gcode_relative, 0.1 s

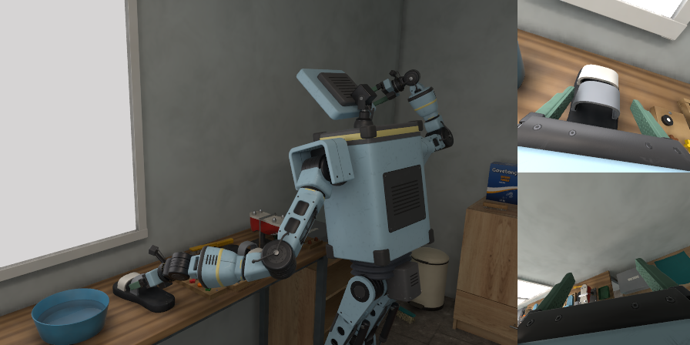R 329 -465 1447, 82 29 -49, 10 -92 -38, 110. L 377 714 861, 85 14 -50, 18 -98 3, 101. Base. Camera -896 1340 1544, 73 -65 -22, -66 -75 1

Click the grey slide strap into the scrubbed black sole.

T2 G91 G1 X-9.4 Y-0.5 Z18.0 A0.2 B1.2 C0.5 S101.2
